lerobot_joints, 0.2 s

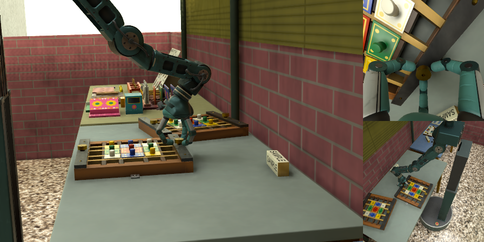R joints -12 31 42 10 -111 15, 446 98 46, 1 0 -100, 100 -3 1, 36, tips 0 -27 136, 23 13 136, -23 13 136. Torso joints 828. Base. Camera 117 -1516 438, 20 96 -19, 98 -21 -3
{"j1.pos": -12.4, "j2.pos": 31.0, "j3.pos": 42.0, "j4.pos": 9.8, "j5.pos": -111.4, "j6.pos": 14.6, "grip.pos": 24, "thumb_x.pos": 0.0, "thumb_y.pos": -26.6, "thumb_z.pos": 136.3, "index_x.pos": 22.6, "index_y.pos": 13.0, "index_z.pos": 135.8, "middle_x.pos": -22.7, "middle_y.pos": 13.1, "middle_z.pos": 136.1, "t1.pos": 827.7, "forward.pos": 0.0, "left.pos": 0.0, "turn_left.pos": 0.0}

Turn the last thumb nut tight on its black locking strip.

{"j1.pos": -16.4, "j2.pos": 31.5, "j3.pos": 41.0, "j4.pos": -4.9, "j5.pos": -111.9, "j6.pos": -7.5, "grip.pos": 25, "thumb_x.pos": 0.0, "thumb_y.pos": -26.5, "thumb_z.pos": 136.3, "index_x.pos": 22.5, "index_y.pos": 12.8, "index_z.pos": 135.8, "middle_x.pos": -22.8, "middle_y.pos": 13.5, "middle_z.pos": 136.3, "t1.pos": 827.6, "forward.pos": 0.0, "left.pos": 0.0, "turn_left.pos": 0.0}
